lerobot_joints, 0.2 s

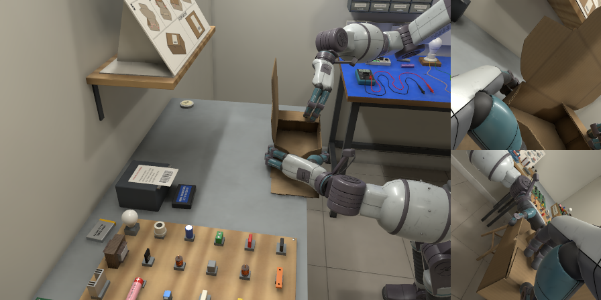R joints 33 48 -31 123 73 -58 -51, 531 -113 891, 30 17 -94, 3 98 18, 42, tips 15 39 148, 30 109 155, 6 93 153. L joints 10 12 -1 105 82 -52 9, 568 70 837, 0 -97 -24, -100 1 0, 119, tips 25 17 148, 32 -142 144, 8 -142 148. Torso joints 513. Base. Camera 625 1035 1467, 14 -82 -55, -99 -17 -1
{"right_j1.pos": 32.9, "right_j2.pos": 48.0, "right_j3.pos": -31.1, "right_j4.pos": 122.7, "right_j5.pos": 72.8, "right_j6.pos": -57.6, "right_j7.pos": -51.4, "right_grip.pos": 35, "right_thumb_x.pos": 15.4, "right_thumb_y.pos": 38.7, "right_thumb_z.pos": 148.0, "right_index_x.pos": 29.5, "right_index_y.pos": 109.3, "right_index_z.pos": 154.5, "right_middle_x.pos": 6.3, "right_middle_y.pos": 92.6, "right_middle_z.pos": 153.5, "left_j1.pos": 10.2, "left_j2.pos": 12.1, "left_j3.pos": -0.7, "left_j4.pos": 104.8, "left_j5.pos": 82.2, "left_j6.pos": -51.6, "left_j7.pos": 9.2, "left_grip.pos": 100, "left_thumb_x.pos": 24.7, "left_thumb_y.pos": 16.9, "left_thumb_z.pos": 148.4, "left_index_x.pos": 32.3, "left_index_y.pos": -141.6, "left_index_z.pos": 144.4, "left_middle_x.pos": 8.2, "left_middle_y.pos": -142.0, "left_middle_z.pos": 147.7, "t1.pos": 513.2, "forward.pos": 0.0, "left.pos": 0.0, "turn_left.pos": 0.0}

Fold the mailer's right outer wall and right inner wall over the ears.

{"right_j1.pos": 37.4, "right_j2.pos": 45.8, "right_j3.pos": -36.0, "right_j4.pos": 119.8, "right_j5.pos": 67.8, "right_j6.pos": -64.1, "right_j7.pos": -48.7, "right_grip.pos": 21, "right_thumb_x.pos": 23.3, "right_thumb_y.pos": 51.7, "right_thumb_z.pos": 146.8, "right_index_x.pos": 29.2, "right_index_y.pos": 82.4, "right_index_z.pos": 152.6, "right_middle_x.pos": 6.2, "right_middle_y.pos": 87.0, "right_middle_z.pos": 152.7, "left_j1.pos": 11.1, "left_j2.pos": 12.3, "left_j3.pos": -1.0, "left_j4.pos": 104.2, "left_j5.pos": 82.0, "left_j6.pos": -52.2, "left_j7.pos": 9.7, "left_grip.pos": 100, "left_thumb_x.pos": 19.1, "left_thumb_y.pos": -5.7, "left_thumb_z.pos": 152.5, "left_index_x.pos": 30.0, "left_index_y.pos": -128.5, "left_index_z.pos": 149.5, "left_middle_x.pos": 6.4, "left_middle_y.pos": -128.7, "left_middle_z.pos": 150.2, "t1.pos": 510.8, "forward.pos": 0.1, "left.pos": 0.0, "turn_left.pos": 0.0}
